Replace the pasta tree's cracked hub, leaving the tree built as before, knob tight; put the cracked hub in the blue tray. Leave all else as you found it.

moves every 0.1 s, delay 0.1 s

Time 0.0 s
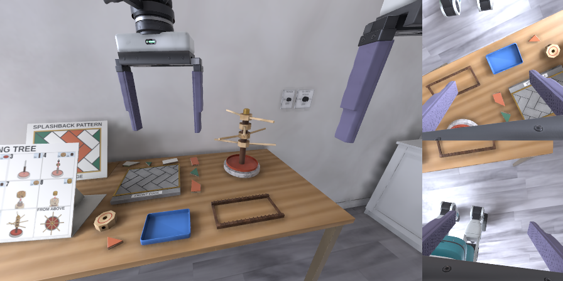C521 R565520298500600500600500490128e601485241 L475525328500600500400500509128e433481270 E506522

hold
R500498500 L500498500
R500493500e500493500 L500493500e500493500
R500486500e501485500 L500487500e499485500
R500480500e500480500 L500481500e500480500
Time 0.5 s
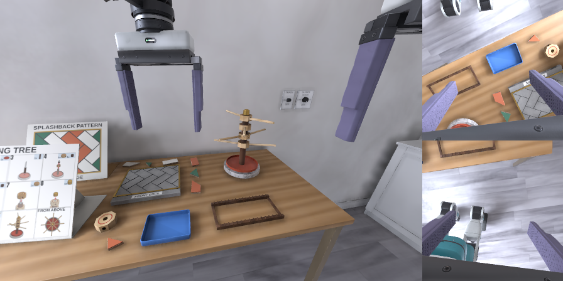C521 R565519298500600500600500490128e601486241 L475525328500600500400500509128e433482270 E506522

R500476500e498479500 L500476500e502480500
R500475500e497478500 L500474500e503480501
R500478500e499479500 L500477500e501480501
R500480500e501480500 L500480500e499480500
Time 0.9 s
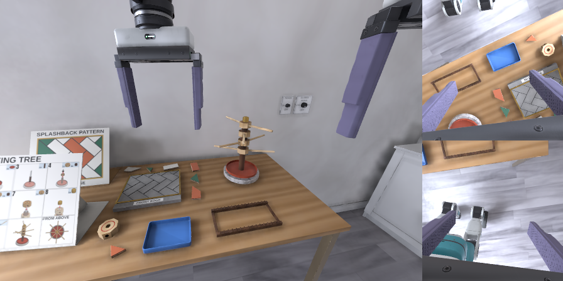C521 R565518298500600500600500490128e600485241 L475523328500600500400500509128e434482270 E506522

R500481500e501480500 L500481500e499480500
R500481500e500480500 L500481500e500480500
R500481500e500480500 L500481500e500480500
R500480500e500480500 L500480500e500480500
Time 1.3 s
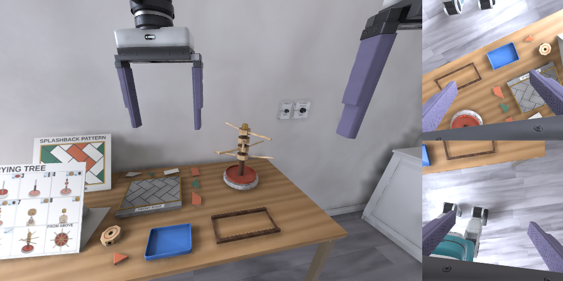C521 R565518298500600500600500490128e600485241 L475523328500600500400500509128e434482270 E506522

R500480500e500480500 L500480500e500480500
R500480500e500480500 L500480500e500480500
R500480500e500480500 L500480500e500480500
R500483500e502481500 L500483500e499480499
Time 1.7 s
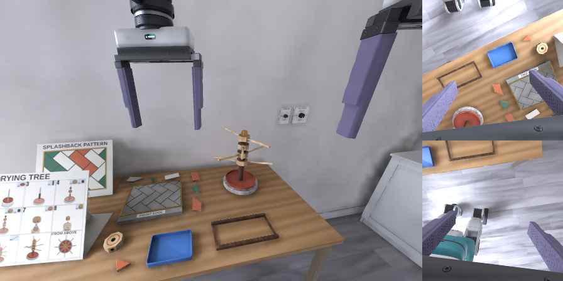C521 R565518298500600500600500490128e600485241 L475523328500600500400500509128e434482270 E506522

R500489500e503484500 L500489500e497482499
R500495500 Le497490500
R500499500
hold
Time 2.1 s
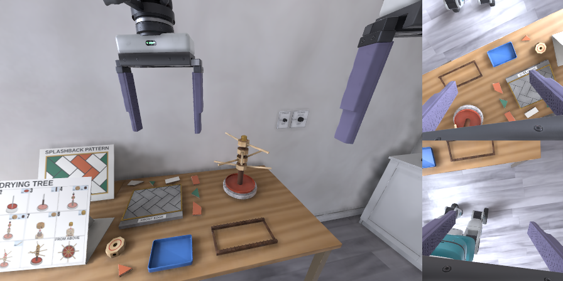C521 R565520298500600500600500491128e601485241 L475526328500600500400500509128e433481270 E506522

hold
hold
L500499500 B500500498
B500500491
B500500481
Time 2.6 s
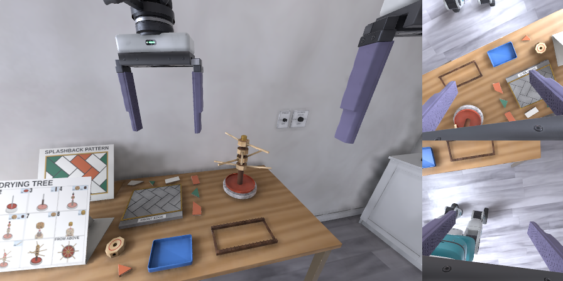C521 R565520298500600500600500490128e601485241 L475525328500600500400500509128e433481270 E506522

B500500471
B500500462
R501500499 L501500500 B500500454
B500500446
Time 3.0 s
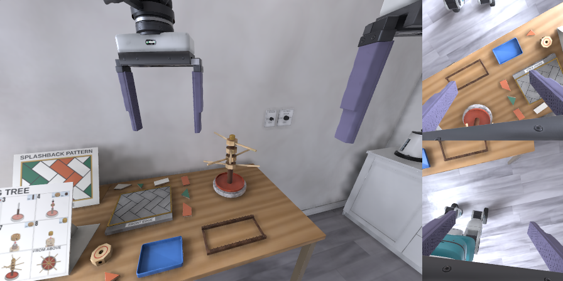C521 R565520298500600500600500490128e601485241 L475525328500600500400500509128e433481270 E506522

B500500440
L501500500 B500500434
B500500429
B500500425
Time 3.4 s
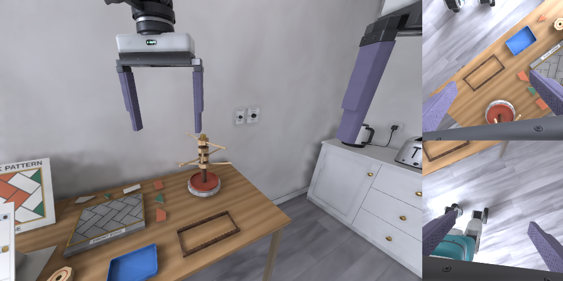C521 R565520298500600500600500490128e602485241 L475525328500600500400500509128e433481270 E506522

L501499499 B500500422
B500500421
B500500421
B500500423
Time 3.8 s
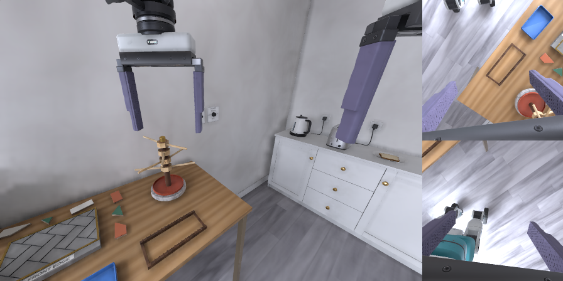C521 R565520298500600500600500490128e602485241 L475525328500600500400500509128e433481270 E506522

B500500425
B500500429
B500500434
B500500440
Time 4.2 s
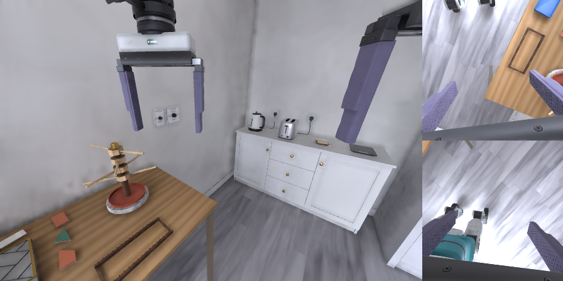C521 R565520298500600500600500490128e602485241 L475525328500600500400500509128e434481270 E506522

L499500500 B500500446
B500500454
B500500463
L499500500 B500500472
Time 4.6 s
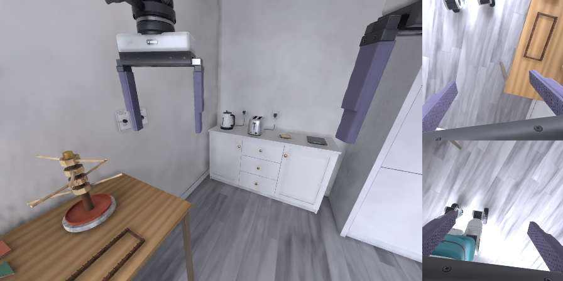C521 R565520298500600500600500490128e602485241 L475525328500600500400500509128e433481270 E506522

B500500482
R499500501 B500500491
L498500500 B504500498
B513500501
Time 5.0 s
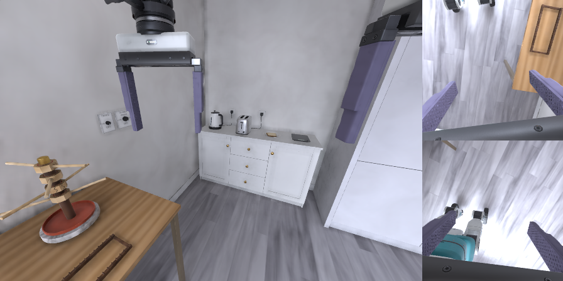C521 R565520298500600500600500490128e601485241 L475525328500600500400500509128e433481270 E506522

L500501502 B525500500
B536500500
B546500500
B554500500
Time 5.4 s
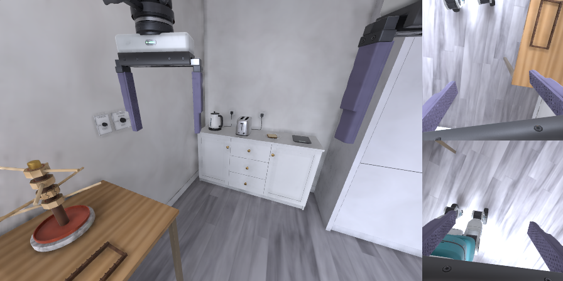C521 R565520298500600500600500490128e601485241 L475525328500600501400500509128e433481271 E506522

B559500499
B562500500
B564500500
B563500500
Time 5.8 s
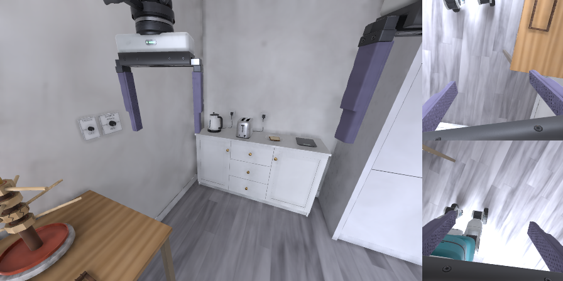C521 R565520298500600500600500490128e601485241 L475525328500600500400500509128e433481270 E506522

B559500500
B553500500
B546500500
B537500500
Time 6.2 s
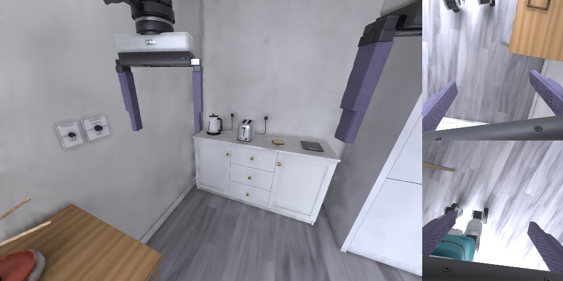C522 R565520298500600500600500490128e601485241 L475525328500600500400500509128e433481270 E506522

B527500500
B515500500
B505500501
B502500508
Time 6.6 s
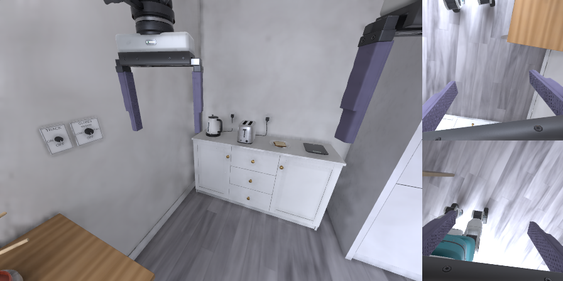C522 R565520298500600500600500490128e601485240 L475526328500600500400500509128e433481270 E506522

B504500518
B508500529
R499501503 L498501502 B511500539
B514501548
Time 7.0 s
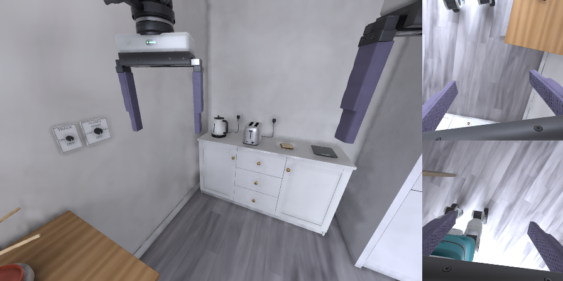C521 R565520298500600500600500490128e601485241 L475525328500600501400500509128e433481270 E506522

B517501556
B518501563
R499500501 B519501568
B520501573
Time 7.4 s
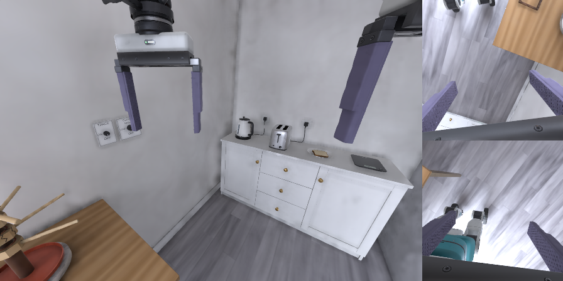C521 R565520298500600500600500490128e601485241 L475525328500600500400500509128e432481270 E506522

B521501576
L499500500 B522502577
B522502577
B521501576
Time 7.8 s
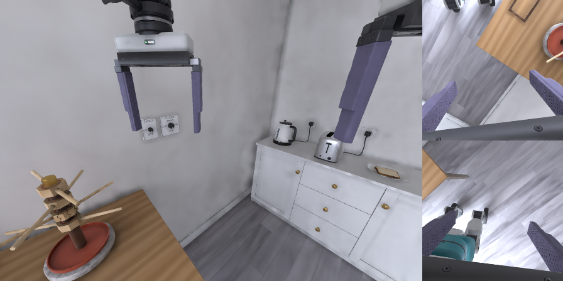C521 R565520298500600500600500490128e601485241 L475525328500600500400500509128e432481270 E506522

B520501573
B519501568
R500500500 B518501562
B516501555
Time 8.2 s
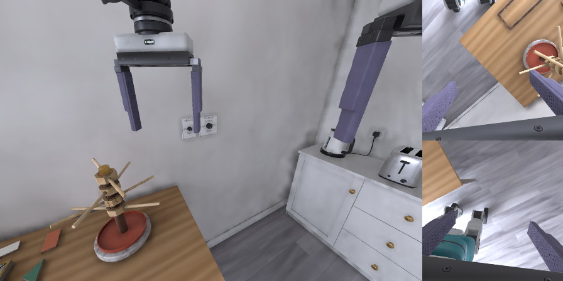C521 R565520298500600500600500490128e601485241 L475525328500600500400500509128e432481270 E506522

B513501547
B510501538
L501499499 B508500529
R501500499 B505500518
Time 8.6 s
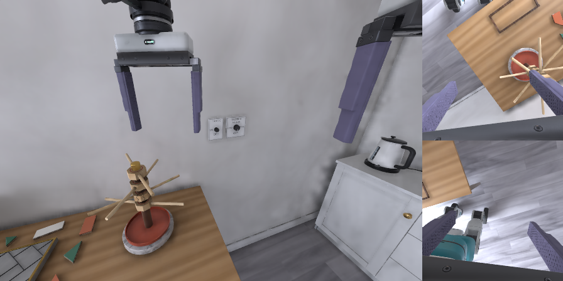C521 R565520298500600500600500490128e601485241 L475525328500600500400500509128e432481270 E506522

B502500508
L501500500
R501499498
hold
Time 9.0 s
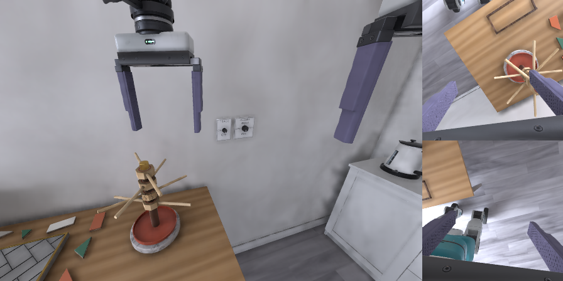C521 R565520298500600500600500490128e601485241 L475525328500600500400500509128e433481270 E506522

hold
hold
hold
E501501
E515509
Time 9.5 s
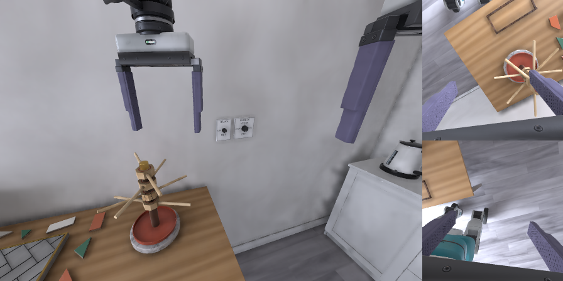C521 R565520298500600500600500490128e601485241 L475525328500600500400500509128e433481270 E506522

E543524
E577544
E606560
E622570
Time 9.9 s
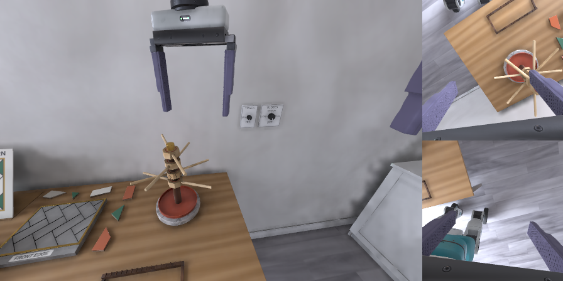C528 R578517283500600500595500470128e602482220 L496523332500600500405500530128e443478284 E518529

E622570
E606561
E576543
hold
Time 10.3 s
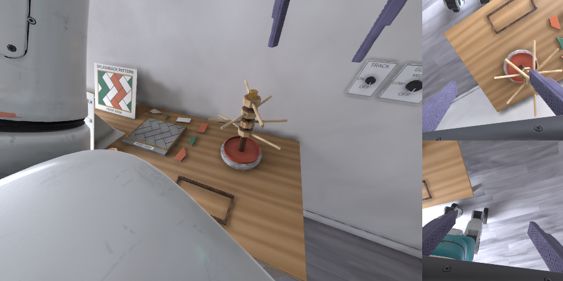C545 R596511241500600500569500427128e585476174 L548516323500600500431500573128e478472307 E547546

hold
hold
hold
hold
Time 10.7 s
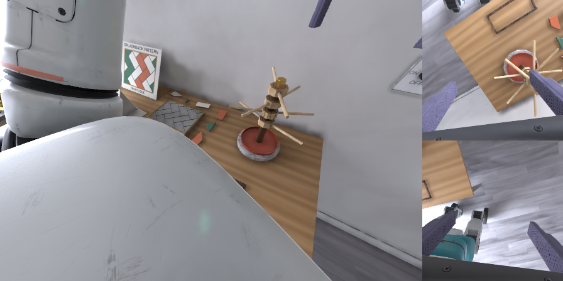C548 R596510232500600500561500421128e579475167 L557515319500600500439500579128e485471310 E553549

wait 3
R500499499
R501498497501501499500
R503496494502503499500
R503494491503504498500
R504493488503505498500
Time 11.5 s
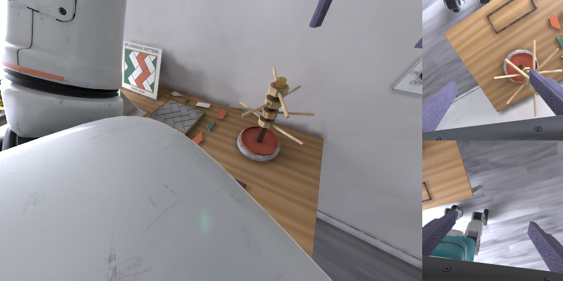C548 R597509231501600501560501420128e579475165 L557515319500600500439500579128e485471310 E553549

R504492486504506498500e492500483
R505491484505506497500e490500479
R505490482506507497500e491503477
R505490479507508497500e491505475
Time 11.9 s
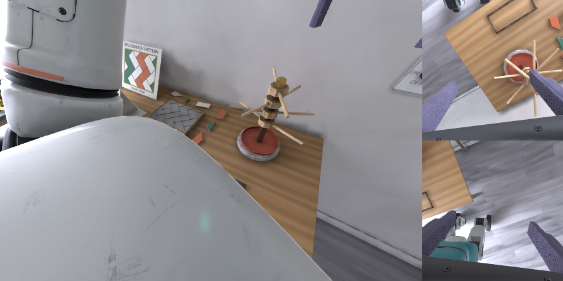C548 R598505225505600508553504415128e576475157 L556515319500600500439500579128e485471310 E553549

R505490477508508497500e490507473
R504490476508509497500e490509471
R504490475509509497500e490512471
R503491475510509498500e490515470
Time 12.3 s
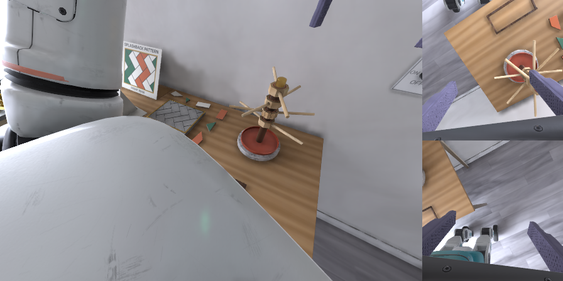C548 R601501215511598519541513410128e572479145 L557515319500600500439500579128e485471310 E553549

R502493474511509498500e490518469
R502495475512509498500e491521469
R501496476513508499500e493525471
R501498478513507500500e495528473
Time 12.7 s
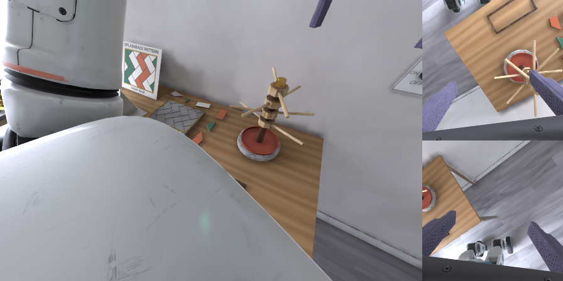C548 R602498204518592534529528409128e568487131 L557515319500600500439500579128e485471310 E553549

R501500480513506500500e497531475
R502502482514505500500e500534478
R507505484514503500500e505539481
R517511486513501500500e513544487
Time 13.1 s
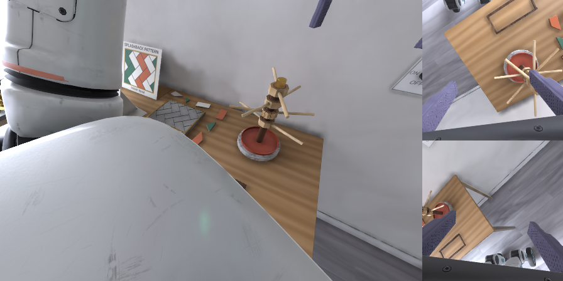C548 R603497195522583551521547414128e567501119 L557515319500600500439500579128e486471310 E553549

R526517491512499499500e520547494
R531521498511497498500e526547502
R532522507509495497500e529544509
R530521517507493496500e531539517
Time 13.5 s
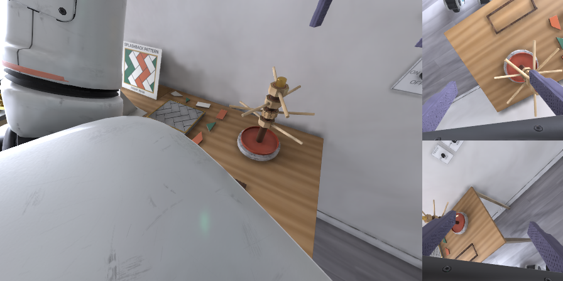C548 R613504191522570567523563426128e576522117 L557515319500600500439500579128e485471310 E553549

R526518528505492494500e532534524 Le500500500
R521514537504491493500e533529530
R515508546503489492500e533521536
R510504552502488490500e533516543
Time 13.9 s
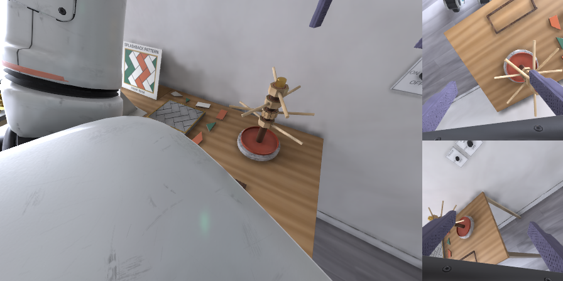C548 R624512203518562577537568437128e590538128 L556515319500600500439500579128e485471310 E553549

R503502559500486488500e532509549
R496509562495483487500e526501546
R492522555489481487500e519497539
R490533543485480488500e513496531
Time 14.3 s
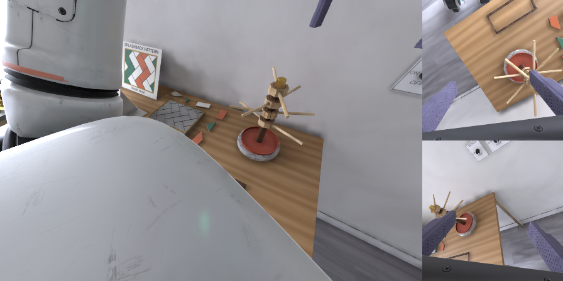C548 R626515228511561578562558446128e604542148 L557515319500600500439500579128e485471309 E553549

R489540533484480489500e508496522
R489541526483480490500e506494518
R489540521483480491500e505494516
R489538518484480492500e505493518
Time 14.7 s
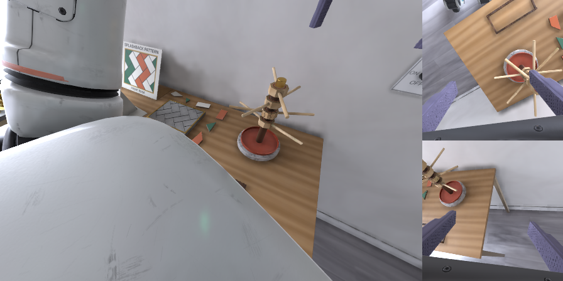C548 R621529243502576565583536456128e608540160 L557515319500600500439500579128e485471310 E553549

R490536514485481493500e504494516
R491534510486482493500e504492515
R491531507486483493500e504493515
R492529505487483494500e502492515 Le499499501
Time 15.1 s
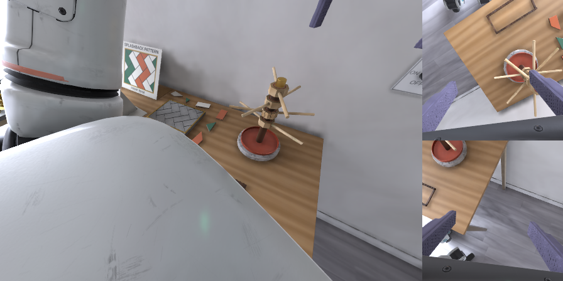C548 R616548251495591542597514481128e610536167 L557515319500600500439500579128e485471310 E553549

R494526503488484495500e501491512
R495523501488486495500e501493511
R496520499489487495500e501494513
R497518498490488496500e500494508
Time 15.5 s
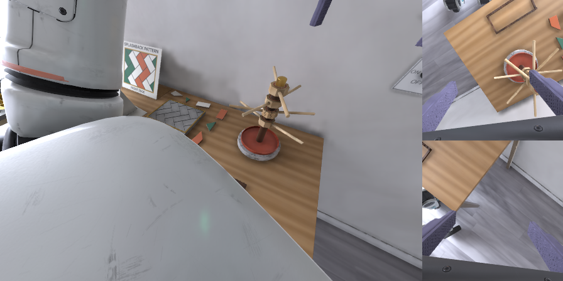C548 R613559252495598522600504503128e611532174 L556515319500600500439500579128e486471310 E553549

R498516497491490497500e500494508 Le500500500
R499513497492492498500e500494506
R499511497494493498500
R500509497495494498500
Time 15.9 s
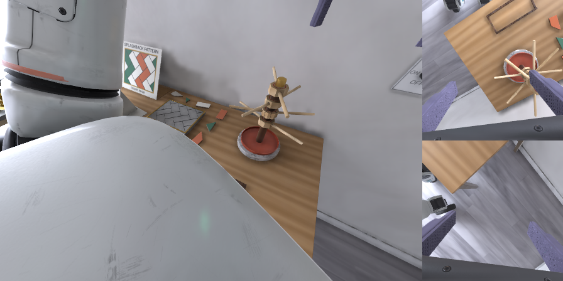C548 R612567251498600507598501519128e611530178 L557515319500600500439500579128e485471310 E553549

R500507498496495499500
R500505498497497499500e500497503
R500503498498498500500e500497501
Re500499501
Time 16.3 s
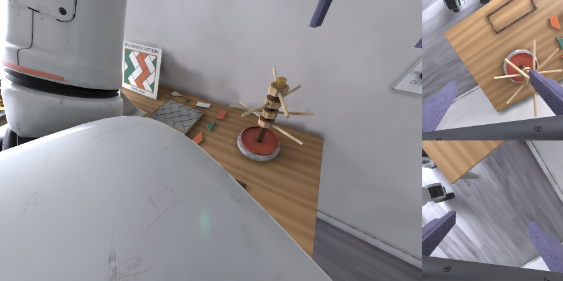C548 R612570250500600500596500527128e611530180 L557515319500600500439500579128e485471310 E553549

R500500500500500500500
hold
hold
L500507510500499500488e500507511
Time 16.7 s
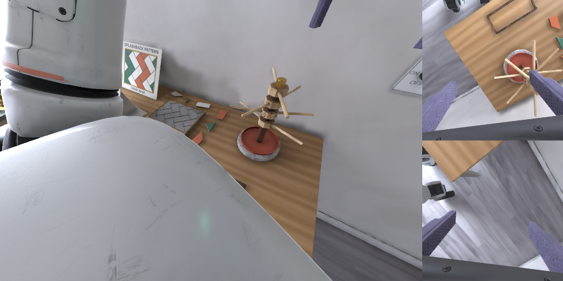C548 R612570250500600500596500527128e611530180 L556515319500600500439500579128e485471310 E553549

L500516521500498500465e500514523
L500525533499498500500e500520531
L501531541499497500460e499520529
L501534544500497500460e500519525
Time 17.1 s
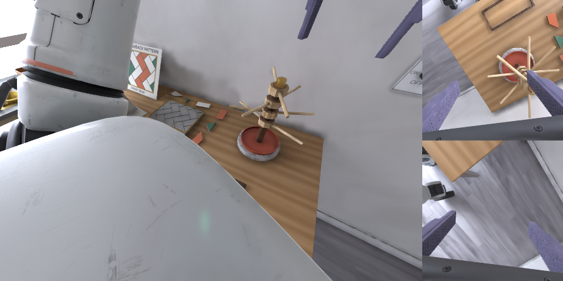C548 R612570250500600500596500527128e611529180 L557523329500600499437500577109e485476318 E553549

L501534545501497500460e501522525
L500533545501496500472e502524523
L500533545500496500500
L501532544500497500500e506525517
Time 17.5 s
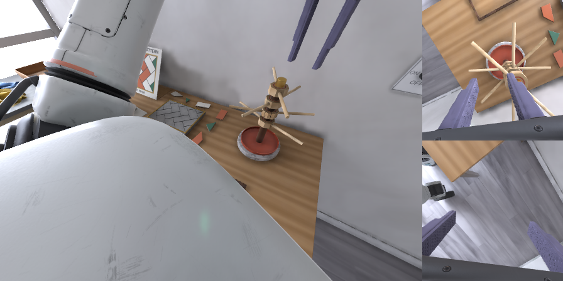C548 R612570250500600500596500527128e611529180 L557539349500600500432500574052e486486329 E553549

L501530541501497500500e507524515
L501524531
L500516521501498499500
L500507511
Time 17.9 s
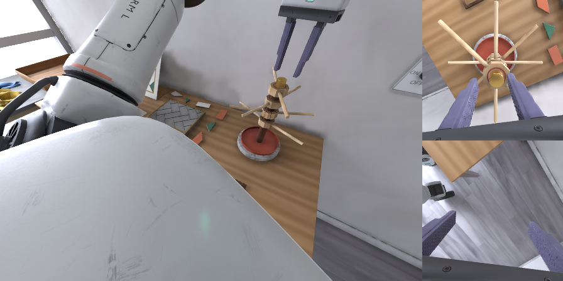C548 R612570250500600500596500527128e611529179 L557551365500600499430500571052e489496335 E553549

hold
hold
hold
hold
